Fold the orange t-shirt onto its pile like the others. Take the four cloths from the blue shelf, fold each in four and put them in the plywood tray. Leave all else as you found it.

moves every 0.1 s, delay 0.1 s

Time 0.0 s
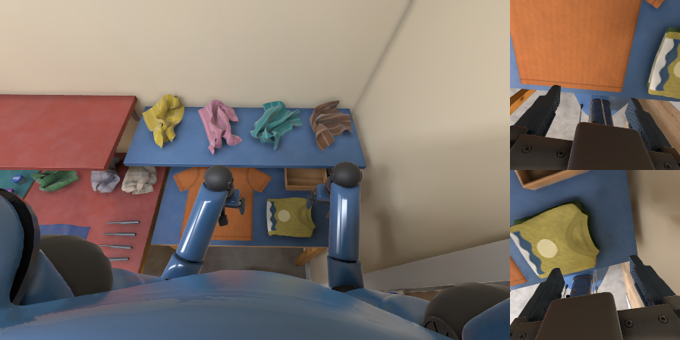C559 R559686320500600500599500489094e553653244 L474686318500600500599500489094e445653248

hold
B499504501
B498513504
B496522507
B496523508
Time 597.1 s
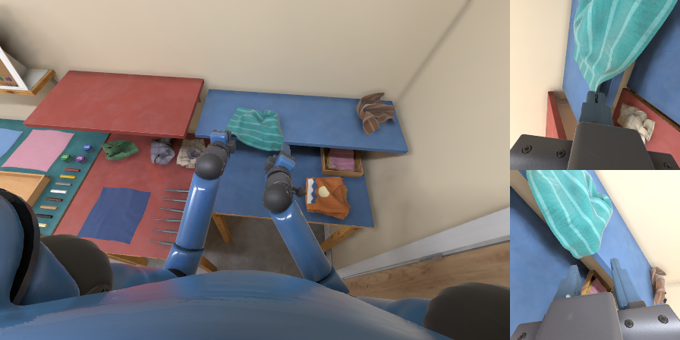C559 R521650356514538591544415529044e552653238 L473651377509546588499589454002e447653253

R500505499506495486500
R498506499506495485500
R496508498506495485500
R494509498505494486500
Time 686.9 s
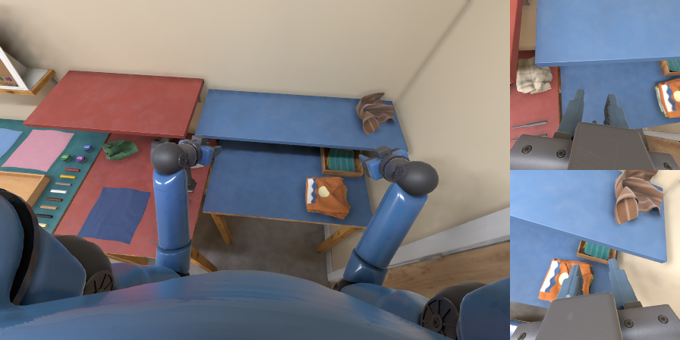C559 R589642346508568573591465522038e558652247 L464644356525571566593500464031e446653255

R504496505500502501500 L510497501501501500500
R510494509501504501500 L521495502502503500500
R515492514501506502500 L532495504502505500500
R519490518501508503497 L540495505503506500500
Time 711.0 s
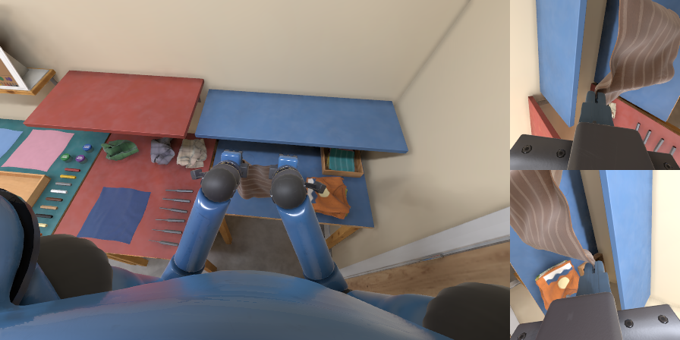C559 R522644341510567574509426566001e549653243 L485644345510567574490574434002e445653247

R503485514502500500500 L501485514502500500500
R503486515502500500500 L501486515502500499500
R503487516 L501487516502500499500
R503488517502500499500 L502488517502500500500
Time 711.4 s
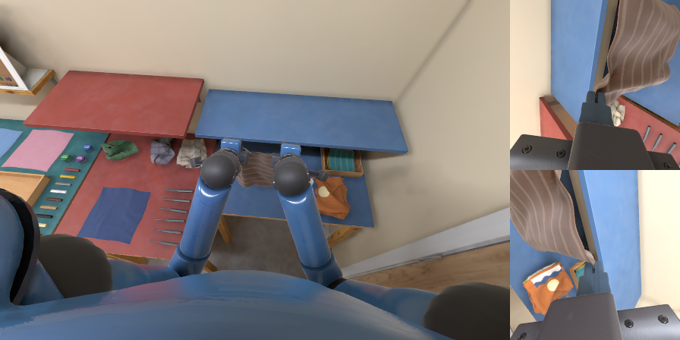C559 R523637348511565576509424564001e546652249 L485637352511565575491576436002e449653255

R503490518 L502490518502500500500
R503491520 L502491520
R503491522501500500500 L502491523501500500500
R502492524 L503492525
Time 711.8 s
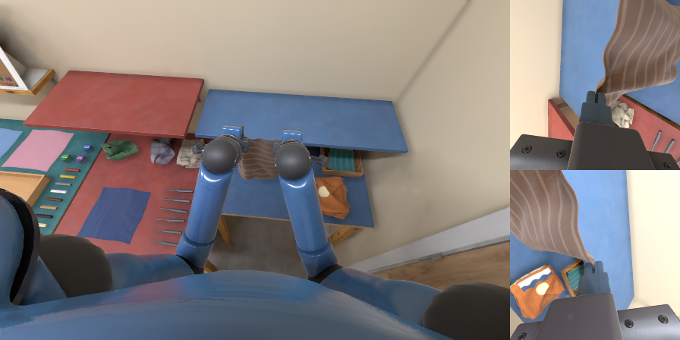C559 R525632358511563577509422562001e543650259 L486632362511563577491578438002e454651266

R503493527501499500500 L503493527501500500500
R503495527 L503495527
R503496526501500500500 L502496526501500500500
R503498525 L502497525
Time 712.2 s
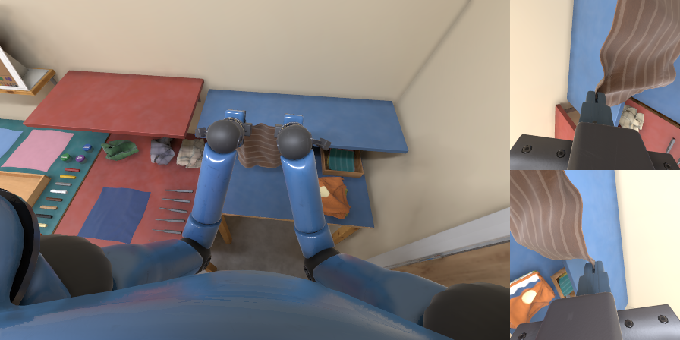C559 R526630368511562577508422562001e541648266 L487631372511562577491578438002e457649273

R503499523500500500500 L503499523
R502499522499500500500 L503499522499501500500
R502499522499500500500 L502499522
R502500523499500500500 L502500523499500500500
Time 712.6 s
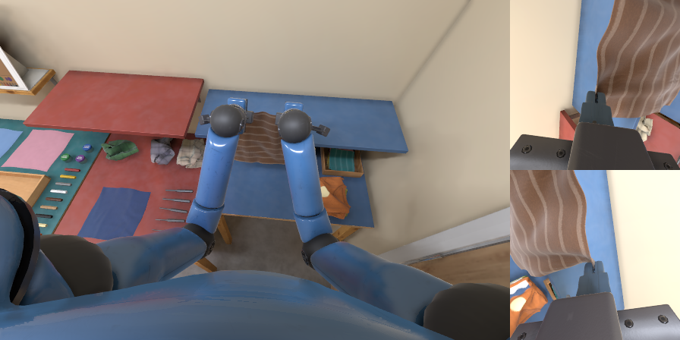C559 R527630379511563577509422562001e540644274 L488630383512563577491578438002e459646281

R502500523499500500500 L502500523
R503500522499500500500 L502499522499500500500
R502499521499500500500 L502499521
R502499521 L503500520499500500500
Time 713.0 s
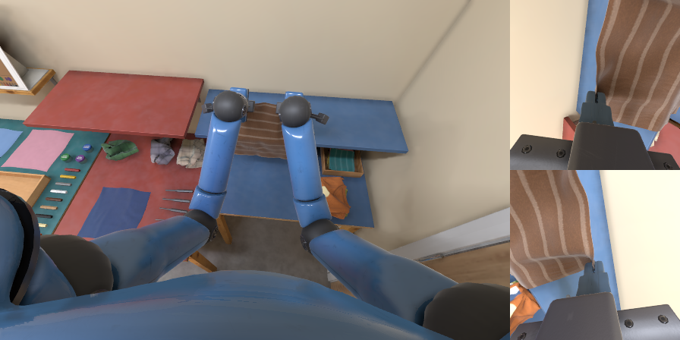C559 R528630390511564576509423564001e540639283 L490630395511564576491577436002e461641291

R502499520499500500500 L503500520
R502500520 L502499521
R502500520499499501500 L502499520499500501500
R502499520 L502500520
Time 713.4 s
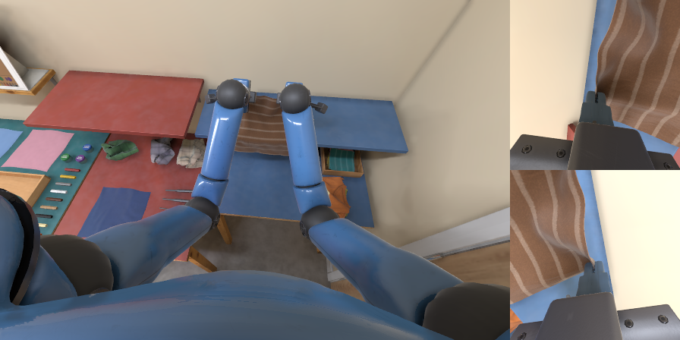C559 R529630400510566575509425565001e540635290 L491630404511566575491575435002e463637298

R503499519499500500500 L502500520499500500500
R502500518 L502500518
R501500517499500500500 L501499516499500500500
R501500510 L501499510
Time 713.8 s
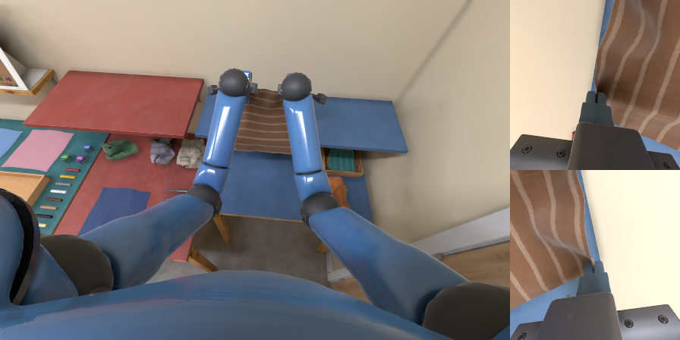C559 R530630407510567574509425566001e539631295 L491631411511567574491575434002e463633302

hold
hold
L500499498
hold
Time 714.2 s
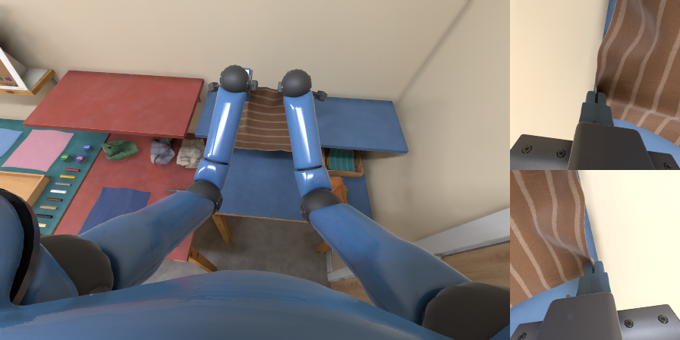C559 R530630409510567574509426566001e540629297 L492630413511567573491574434002e464632305

hold
hold
hold
hold
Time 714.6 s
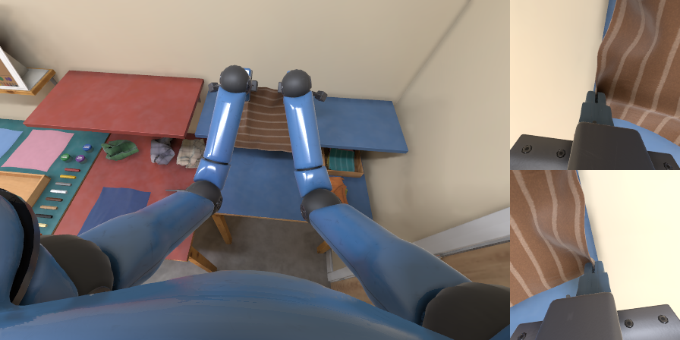C559 R530630409510567574509426566001e540629297 L492630413511567573491574434002e464632305

hold
hold
hold
hold
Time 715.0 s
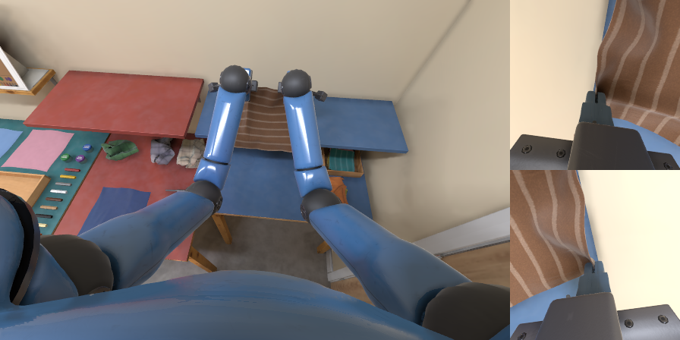C559 R530630409510567574509426566001e540629297 L492630413511567573491574434002e464632305

hold
hold
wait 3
R500499500 L500499500
R500499505499500500500 L500499505
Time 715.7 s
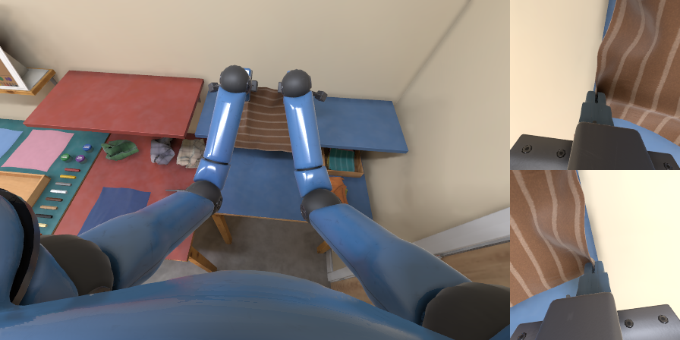C559 R530630409510567574509426566001e540629297 L492630413511567573491574434002e464632305

R501499509 L501499509
R501499511 L501499511499500500500
R501499512 L501499512
R501499511 L501499511
